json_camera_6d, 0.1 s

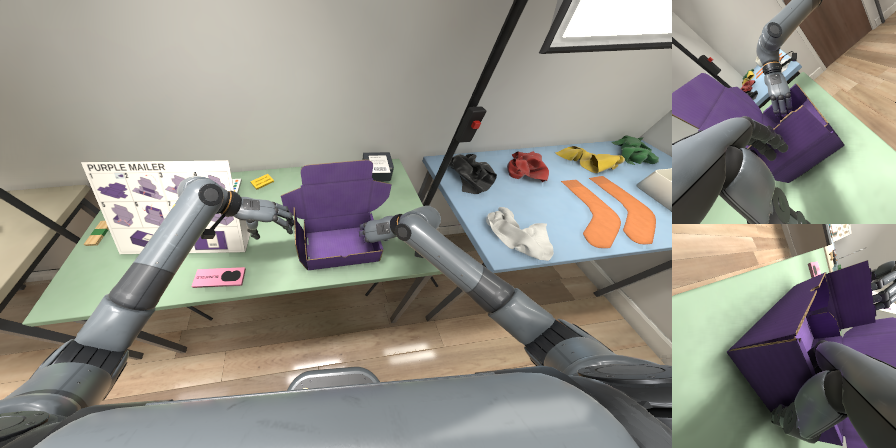R 126 43 779, 0 12 99, -99 11 -2, 3, tips 16 35 123, 24 54 123, 6 56 123, -13 56 120. L -186 22 661, 9 54 84, -97 24 -5, 83, tips 17 2 124, 28 -97 125, 6 -98 125, -17 -98 121. Base. Head -4 52. Camera 662, 0 -62 -79
{"right": {"position": [0.126, 0.043, 0.779], "rotation": [0.111, 0.987, -0.117, -0.994, 0.109, -0.017], "gripper": 0.003, "thumb": [0.016, 0.035, 0.123], "index": [0.024, 0.054, 0.123], "middle": [0.006, 0.056, 0.123], "ring": [-0.013, 0.056, 0.120]}, "left": {"position": [-0.186, 0.022, 0.661], "rotation": [0.231, 0.807, -0.544, -0.969, 0.244, -0.049], "gripper": 0.083, "thumb": [0.017, 0.002, 0.124], "index": [0.028, -0.097, 0.125], "middle": [0.006, -0.098, 0.125], "ring": [-0.017, -0.098, 0.121]}, "base": [0.000, 0.000, 0.000], "head": [-0.072, 0.908]}

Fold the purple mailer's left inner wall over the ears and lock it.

{"right": {"position": [0.126, 0.051, 0.789], "rotation": [0.115, 0.984, -0.134, -0.993, 0.114, -0.017], "gripper": 0.000, "thumb": [0.022, 0.069, 0.107], "index": [0.023, 0.037, 0.115], "middle": [0.006, 0.049, 0.119], "ring": [-0.013, 0.054, 0.119]}, "left": {"position": [-0.186, 0.022, 0.664], "rotation": [0.231, 0.805, -0.546, -0.969, 0.244, -0.050], "gripper": 0.087, "thumb": [0.017, 0.004, 0.123], "index": [0.028, -0.097, 0.125], "middle": [0.006, -0.101, 0.124], "ring": [-0.017, -0.097, 0.121]}, "base": [0.000, 0.000, 0.000], "head": [-0.072, 0.908]}
